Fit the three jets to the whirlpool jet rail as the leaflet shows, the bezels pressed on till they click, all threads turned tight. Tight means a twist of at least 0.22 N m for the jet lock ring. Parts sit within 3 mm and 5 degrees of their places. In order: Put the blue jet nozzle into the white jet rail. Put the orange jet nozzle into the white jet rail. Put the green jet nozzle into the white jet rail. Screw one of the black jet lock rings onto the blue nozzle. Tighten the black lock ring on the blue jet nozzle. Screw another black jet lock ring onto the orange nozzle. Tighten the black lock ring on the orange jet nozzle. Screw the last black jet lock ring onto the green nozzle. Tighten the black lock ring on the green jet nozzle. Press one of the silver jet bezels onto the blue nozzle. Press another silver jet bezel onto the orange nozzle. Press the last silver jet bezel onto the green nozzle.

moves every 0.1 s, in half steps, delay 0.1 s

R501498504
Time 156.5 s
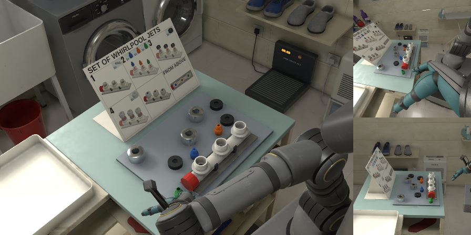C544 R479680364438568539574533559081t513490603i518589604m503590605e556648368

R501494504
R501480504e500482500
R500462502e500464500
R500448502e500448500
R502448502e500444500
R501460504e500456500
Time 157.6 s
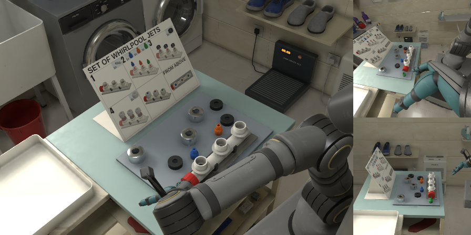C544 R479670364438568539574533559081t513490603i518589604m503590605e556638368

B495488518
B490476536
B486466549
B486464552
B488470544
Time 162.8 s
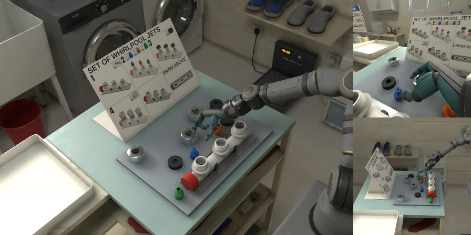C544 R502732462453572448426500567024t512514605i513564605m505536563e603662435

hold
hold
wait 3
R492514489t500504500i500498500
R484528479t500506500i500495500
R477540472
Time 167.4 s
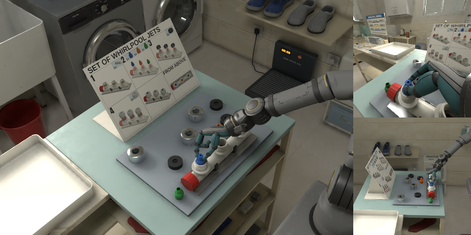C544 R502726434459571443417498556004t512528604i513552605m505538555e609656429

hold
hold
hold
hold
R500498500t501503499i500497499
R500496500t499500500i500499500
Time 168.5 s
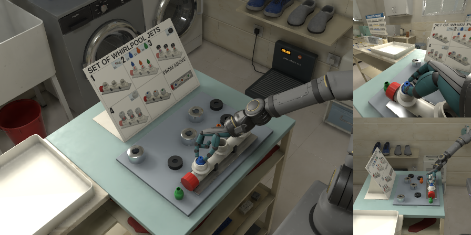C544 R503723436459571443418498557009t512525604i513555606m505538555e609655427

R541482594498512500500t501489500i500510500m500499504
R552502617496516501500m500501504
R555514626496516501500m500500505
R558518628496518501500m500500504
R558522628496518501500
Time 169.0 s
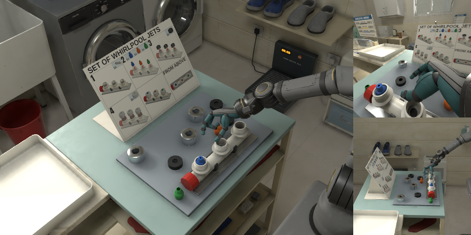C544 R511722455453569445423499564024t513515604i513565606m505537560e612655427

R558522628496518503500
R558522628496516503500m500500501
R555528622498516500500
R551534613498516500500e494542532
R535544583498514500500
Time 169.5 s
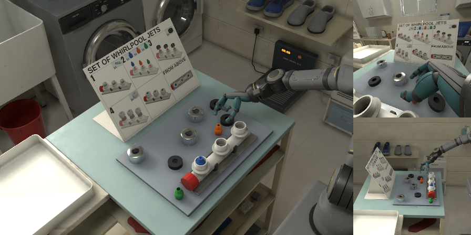C544 R522727480447567449431500572024t513514604i513565606m505537562e614663433

R524546553
R511536526500504500500
hold
R501508504
hold
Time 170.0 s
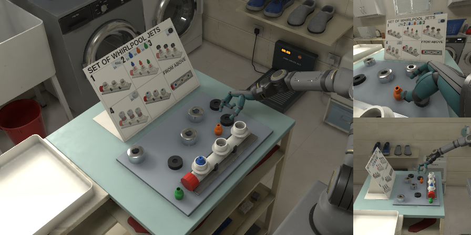C544 R526733489444567451434500575024t513514604i513565606m505537562e613670437

hold
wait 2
R488512490t500505500i500494499
R478526480
R470536471i500495500
R470538471t500504500i500496500
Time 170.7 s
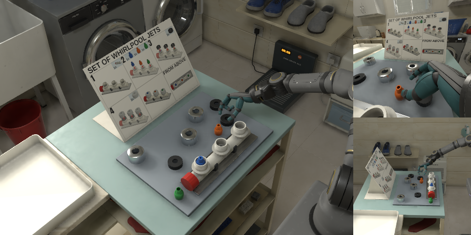C544 R524737487444567451434500575018t513518604i513560605m505537562e613671438

R473534474t500504500
R478530478i500496500
R483520487t500504500i500496500
Rt500504500i500496500
Rt500504500i500496500
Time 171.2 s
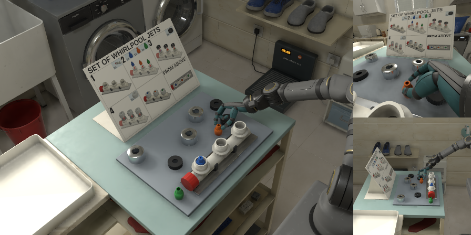C544 R520742483444567451434500575010t513524604i513554605m505537562e613674439

R500500498t500504500i500496500
Rt500504500i500496500
Rt499500500i500498500
Rt500504499i500496499m500500499
R500494500t501506498i501493498m500500497
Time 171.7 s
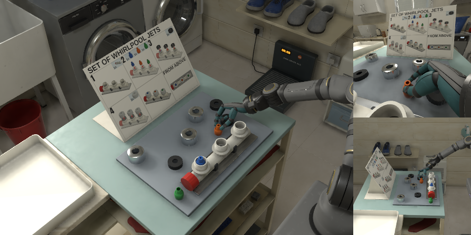C544 R520742483444567451434500575006t513525605i513552606m505537562e613674439

R500468498t501507498i501494498
R499434492t501508498i501493498m500500497
R498404468500504500500m500500497
R499392437500510500500
R499396405500516500500t500507498m500500497
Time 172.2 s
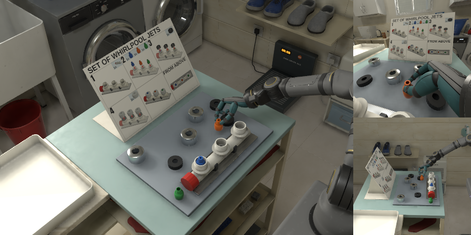C544 R520732480443567452435500576005t513527604i513551605m505537558e613669436

R499410384500518500500
R500428376500520500500
R501446382498518500500m500500498
R501478406498514498500
R500504435
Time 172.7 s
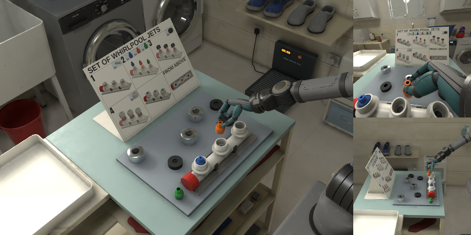C544 R519715457437567461447499585005t513527604i513551605m505537555e621650414

R499516464
hold
R499504496
hold
hold
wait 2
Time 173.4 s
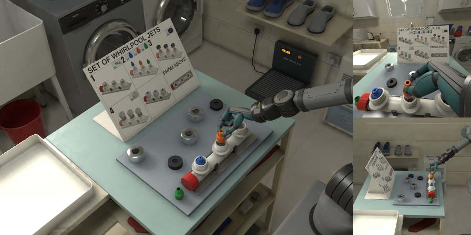C544 R519717452437567461447500585005t513527604i513551605m505537554e623651413

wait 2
R500510502500500502500
R502520502501500504500
R502530502
R500536502
R500540502
R498542500
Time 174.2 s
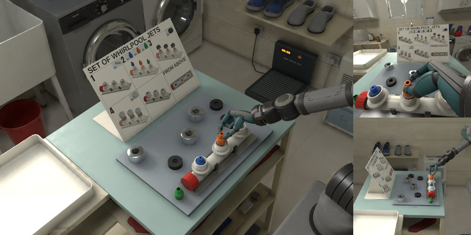C544 R519722452436566461447499585005t513527604i513551605m505537554e626657418

R500530500
R500518500
hold
hold
hold
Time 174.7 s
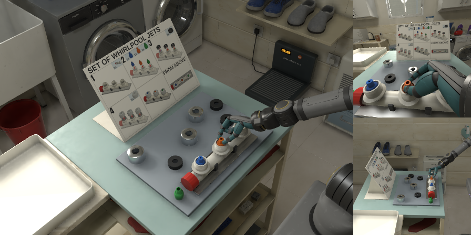C544 R520727452436566461447499585005t513527604i513551605m505537554e627660421

hold
Rt501503499i501496499
R498496502t500499500i500499500
Ri500501500
R498490502t500499500i500502500
R500472500t500498500i500503500
R500448502t500497500i500503500
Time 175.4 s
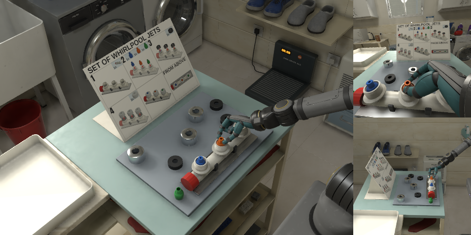C544 R519726452436566461447499585008t513525604i513553606m505537554e627659421

R500424500t500492500i499508500m500499502
R498414500t500490500i499510500m500499504e473434432
R498420498m500500503e472442436
R498438498i500505500m500500505e476456447
R498460498m500500505
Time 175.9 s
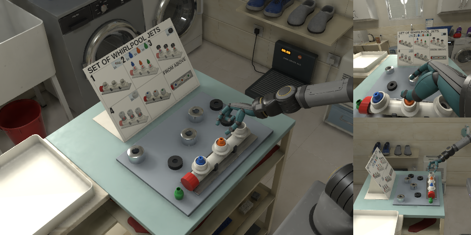C544 R520711452436567461448499585023t512515604i512563606m505536558e623649410

hold
hold
R500498502
hold
hold
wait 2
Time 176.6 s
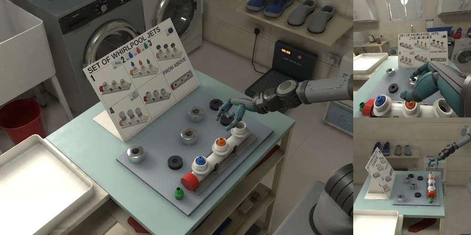C544 R519708452436566461447499585024t512514604i512565606m505536562e621646406

R498500502
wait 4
R498496502502500500500
R496484503506500499500
R492468501512500498500
R485452497518498497500
R478440492523496494500e482476458
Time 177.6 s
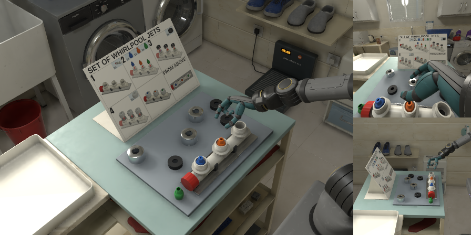C544 R519705453436568464447496585024t512514604i512565606m505536562e620645405

R471432485527494491500e475472452
R461432477528492487500e464470446
R451440464529492482500
R440456452529490479500
R435476443526488475500
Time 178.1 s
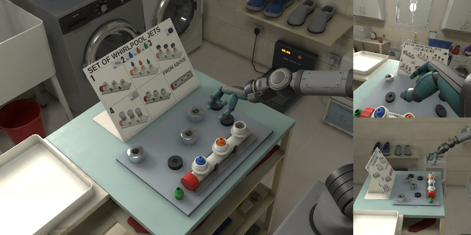C544 R511692448445580476442484580024t512514604i512565606m505536562e612638392

R429498436521486472500
R427518432517486470500
R428538430513486469500e420486472
R433552431507486472500e421490480
R441560433501488473500e427494489
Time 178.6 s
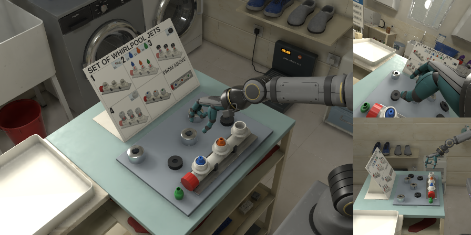C544 R499694436463591482433487573024t512514604i512565606m505536562e600634386

R448562438498488478500e436498497
R457556445497490482500
R467546455496492487500
R478536467496494489500
R486522480
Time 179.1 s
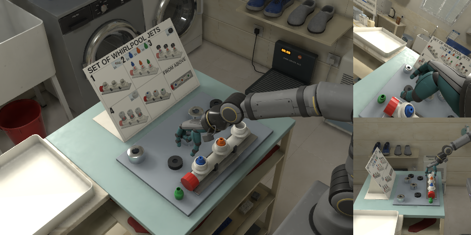C544 R490706425477595479427498568024t512514604i512565606m505536562e587634385

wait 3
R500500500
hold
hold
R500520498
R495548495
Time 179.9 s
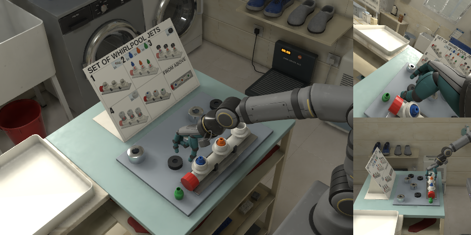C544 R489708423480596478426500567024t512514604i512565606m505536562e585634386

R492582489
R487602486
R489602486498500500500
R492588489
R495558493
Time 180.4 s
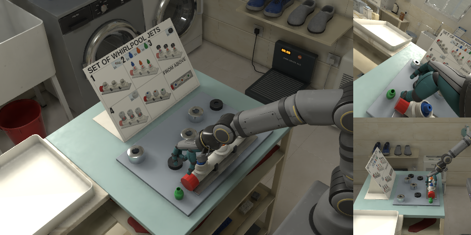C544 R487724420480595478426500567024t512514604i512565606m505536562e576636389

R497532496
hold
hold
hold
hold
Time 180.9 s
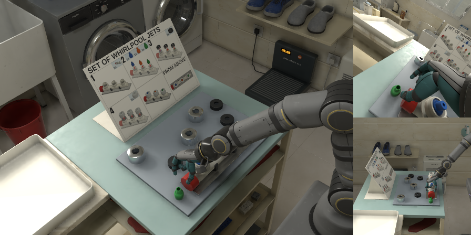C544 R486730419480595477426500567024t512514604i512565606m505536562e573637391

hold
R495518497t500505500i500495500
R493538493t500506500i500494500
R490552490i500493500
R490552490t500504500i500493500
R490546490t500504500i500493500
R490540492t500504500i500493500
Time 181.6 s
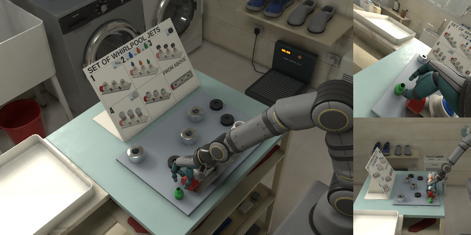C544 R485736418480595477426501567015t513520604i513558606m505536562e569639393

Rt500504500i501493500
R498514498t500504500i501493500
Rt500504500i501493500
Rt500501500i500496499
Rt500505498i501493497m500500499
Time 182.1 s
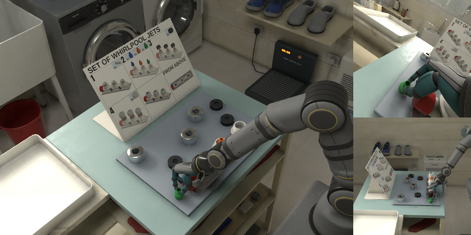C544 R484741417480595477426500567006t513524605i513549607m505536562e565640395

Rt501507498i502491496m500500497
Rt501509497i501494497
R500496500t501509498m500500497
R500468500t501508498m500500497
R500434502
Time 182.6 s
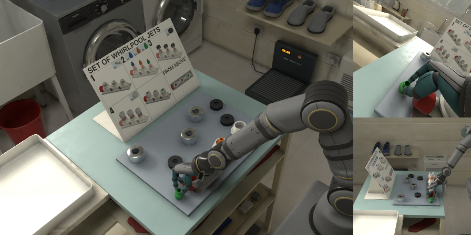C544 R484741417480595477426500567005t513524604i513548606m505536559e566640395

R500394502
R503370504500502500500m500500497
R515364516500506500500
R533374535500512500500
R560410564500522500500
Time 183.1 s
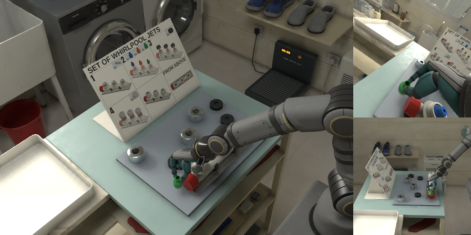C544 R485720417479595478427500568005t513524604i513548606m505537555e579635386

R583446587500532500500
R598478602500538500500
R603492607500540500500
R605498609500540498500
R605500609500542498500
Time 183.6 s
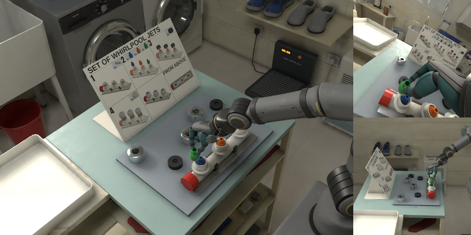C544 R501711435474595483444500583005t513524604i513548606m505537555e592634387

R607500609500542498500
R605500609500542500500
R605500609502540500500
R603502607502540500500
R593508597502538498500
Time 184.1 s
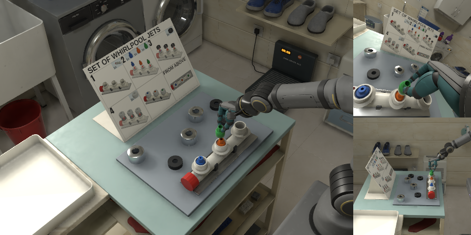C544 R522711456471595490469500595005t513524604i513548606m505537555e597634386

R580514581500534498500
R557528559500524498500
R538536540
R518532521
hold
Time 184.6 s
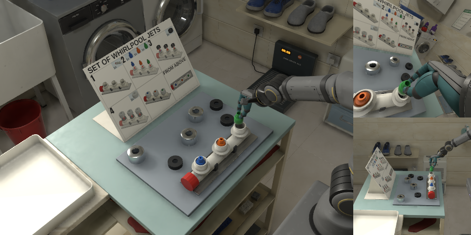C544 R536715469470595495487500599005t513524604i513548606m505537555e593634388

hold
hold
hold
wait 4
R500510502
R502520502498500502500
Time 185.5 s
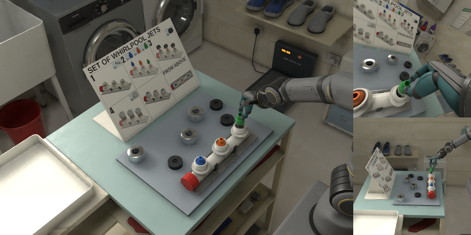C544 R536717470470595496487500599005t513524604i513548606m505537555e592634388

R502530502
R502536502
R500540502
R500540502
R500530502
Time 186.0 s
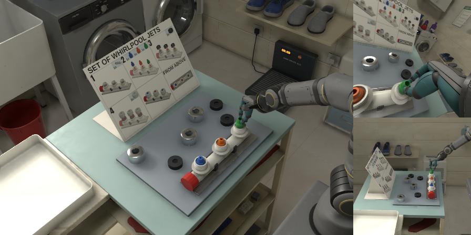C544 R536722470469595495487501599005t513524604i513548606m505537555e588634390

hold
R500508500
hold
hold
hold
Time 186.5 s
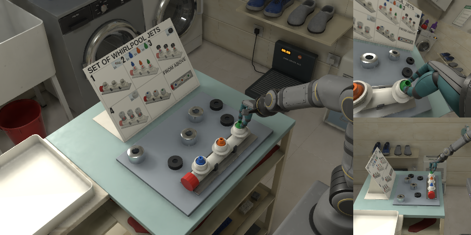C544 R537726470469595495487501599005t513525604i513548606m505537555e585635391

hold
Rt500503500i501496499
R500498500t500499500i500499500
R500496500i500501500
R498492500t500498500i500501500
R487474496500496500500t500498500i500502500
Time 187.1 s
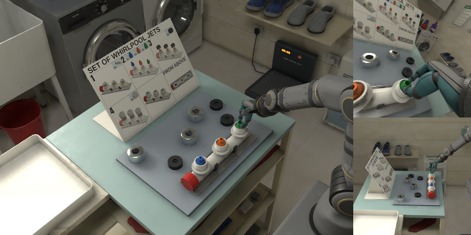C544 R537726470469595495487501599007t513524604i513550606m505536555e585635391

R472458491502492498500t500497500i499503500
R454458484505480495500t500492500i499512499m500500502
R439468478508468490500t500489500i500514499m500500504
R424484473508458488500t500492500i500511499m500500503
R413496467508454488500t500497500i500505500m500500505
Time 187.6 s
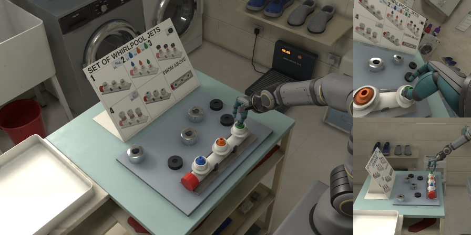C544 R529720467473596495475499597022t513515604i513562605m505536557e587634390

R404502463510452488500i500501500m500500504
R401504461510452488500t500501500
R401504461510452488500m500500502
R401504461508452488500
R401504461508450488500
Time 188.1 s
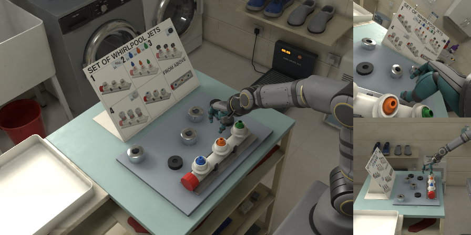C544 R513720461483598494448496585024t513514604i513565605m505536562e579635391

R401504461508450488500e445518508
R401504461510450488500
R401506461510452488500
R408512464510452488500
R419522468508454490500
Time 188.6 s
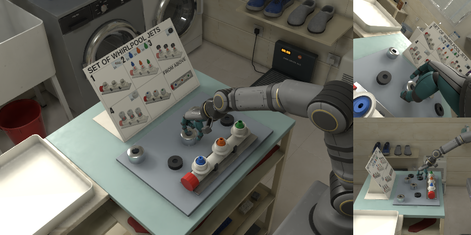C544 R492721453495600497420498560024t513514604i513565605m505536562e566640393

R435546475507464493500
R452568480503478495500
R472578489
R485572495500496500500
R496550501
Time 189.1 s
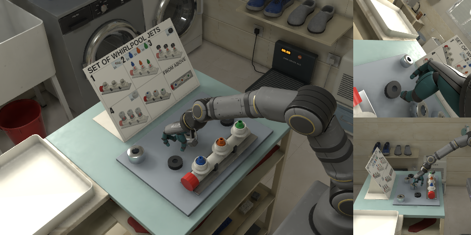C544 R480732448500600500410501544024t513514604i513565605m505536562e557646398

hold
hold
hold
hold
hold
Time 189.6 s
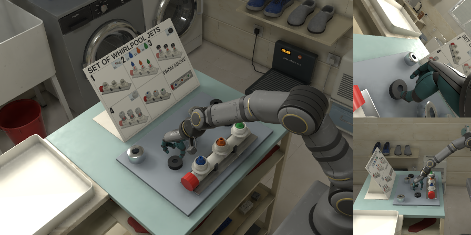C544 R480737448500600500410500543024t513514604i513565605m505536562e556647399

Rt500498501i500504501m500500504
Rt500490501i502512501m499504518
Rt500482500i504519500m498523536
Rt500480498i505519498m498544537
Rt500485498m499544523
Rm500532506
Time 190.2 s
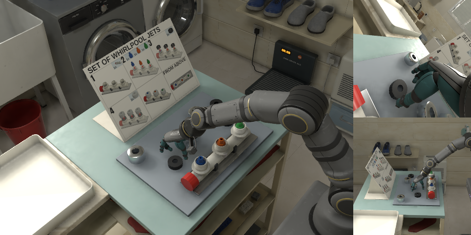C544 R480737448500600500410500543075t512493604i517587605m503574606e556647399

Rm500516499
Ri500501500m500507499
hold
R500502500t500502501i500494501m500496500
R500518500t500504501i500495501m500494500
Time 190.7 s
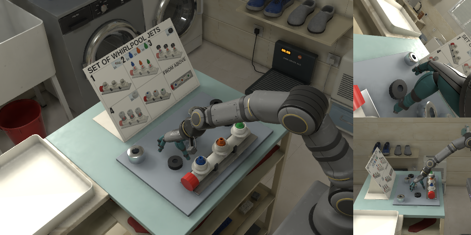C544 R480737448500600500410500543081t512490603i518587605m503588605e556647399

R500536500t500504501i500495500
R502548500t500505501i500495500m500494500
R502548502i500495500m500494500
R500542500t500503500i500494500m500494500
R500536502t500503500i500495500m500495500
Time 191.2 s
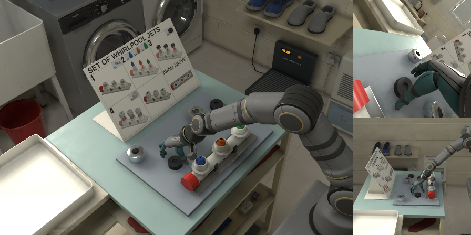C544 R480744448500600500410500543071t512496605i518579605m503579605e555649402

R500524502i500495500m500495500
Rt500502499i500494500m500495500
Rt500503499i500494500m500495500
Rt500504500i500495500m500495500
R500500500t500505500i500495500m500495500
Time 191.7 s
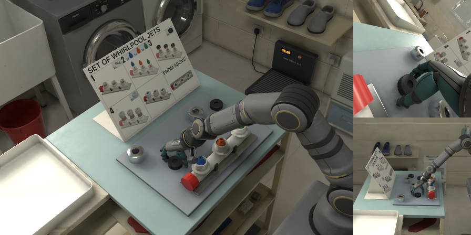C544 R480748448500600500410500543057t512501604i518569605m503571605e554651405

Rt500506500i500495500m500495500
Rt500505500i500495500m500495500
Rt500505500i500495500m500495500
Rt500501500i500501500m500495500
R502494502t500504500i500499500m501500500
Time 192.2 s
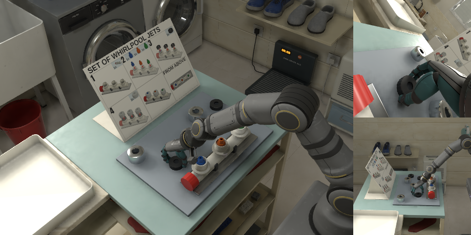C544 R480748448500600500410500543047t513505604i518565605m503565605e554651405

R502470502t501510500i500495500m500499500
R500438502t501516499i500491499m500497499
R500402500m500495499
R502380500500498500500t500515499i499490498m500493499
R508378497500484500500i499489498
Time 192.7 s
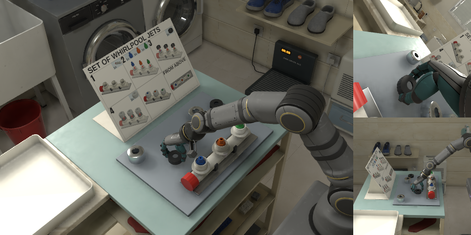C544 R480736448500600500410500543045t513508604i518564606m503565605e557646399

R513390494500464500500
R521420490500432500500i500490498e539482515
R526448487500404500500
R529474482500382500500
R529488481500372500500
